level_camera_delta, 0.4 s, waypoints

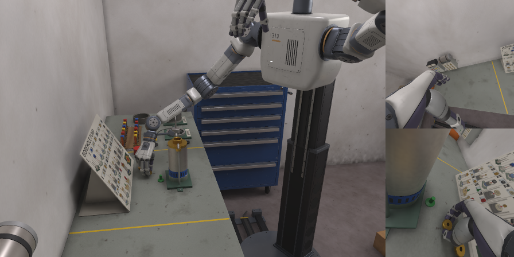R -212 770 1324, 0 100 0, -31 0 -95, 20, tips 15 29 124, 24 64 125, 6 64 125, -10 40 60, -21 39 54. L 147 92 871, 0 100 0, 79 0 61, 96, tips 15 12 123, 21 -106 124, 4 -106 125, -13 -107 122, -28 -104 102. Base. Camera 1589, 0 39 92, 100 1 0

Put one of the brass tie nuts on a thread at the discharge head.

R499442500500481500485t501510497i499494498m500496499r500500499l500501498 L500500500 B500500500
